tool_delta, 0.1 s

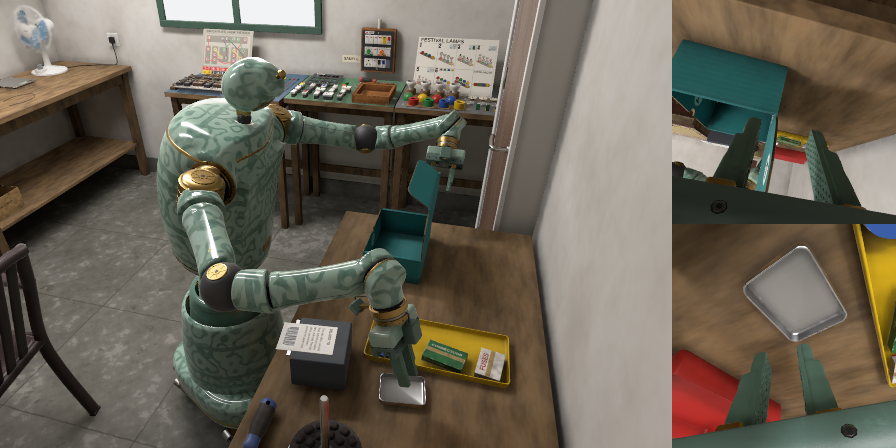R 131 719 610, 27 92 -28, 51 11 85, 24. L 306 669 1265, -23 66 -71, 96 3 -28, 40. Base. Camera 794, 0 53 85, 100 0 0

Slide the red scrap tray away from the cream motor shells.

R490471504516490526500 L500500500 B500500500
